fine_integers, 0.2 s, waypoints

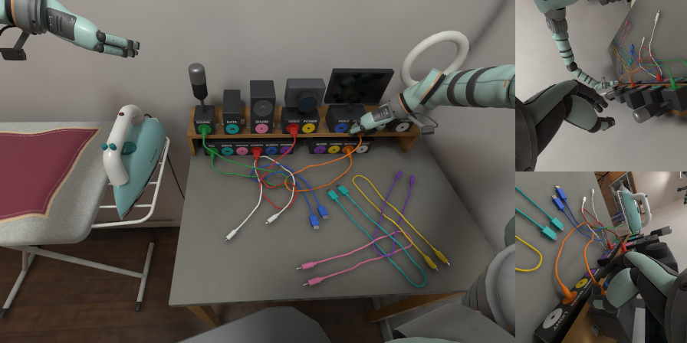R 513 -491 117, 30 -8 -95, 19 98 -3, 10, tips 14 24 91, 15 56 92, 5 37 62. L 637 46 380, 53 -66 -53, 78 63 0, 20, tips 13 -23 105, 18 -55 105, 4 -56 105. Base. Head -19 46. Camera 122 -28 606, 57 -22 -79, -32 -95 3
51336,-49137,11715,2599,28152,-819,981,1431,2377,9071,1469,5559,9170,511,3677,6219,63706,4588,38027,9423,19655,-5180,2006,1288,-2299,10472,1770,-5548,10533,358,-5581,10539,0,0,0,-3319,8113

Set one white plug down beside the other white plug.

49256,-46026,14811,117,28145,-247,991,1435,2368,9072,1462,5552,9173,531,3687,6191,63653,4655,38051,9314,19731,-5134,2034,1281,-2272,10477,1767,-5551,10553,357,-5586,10542,32,2,2,-3251,8067
